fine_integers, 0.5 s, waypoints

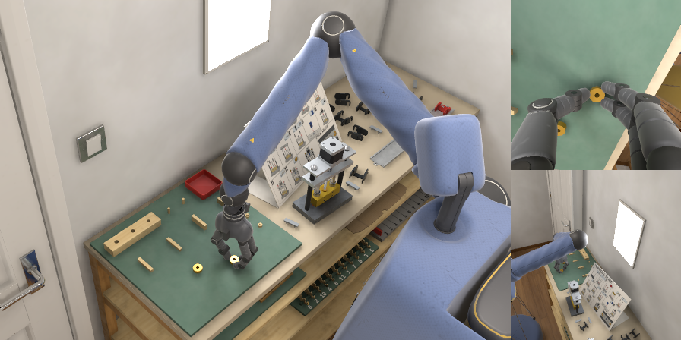R 576 47 885, -3 -1 -100, -97 -24 3, 18, tips 0 -21 176, 15 18 178, -15 19 178. Base. Camera -219 916 2334, 47 -56 -68, -73 -69 6
57642,4681,88458,24493,-19223,-253,1770,0,-2146,17612,1517,1840,17780,-1517,1907,17779,0,0,0

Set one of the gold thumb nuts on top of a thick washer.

57521,3674,90549,24452,-19187,-281,304,0,-1363,17327,1517,1313,17578,-1517,1311,17590,-2,-2,1
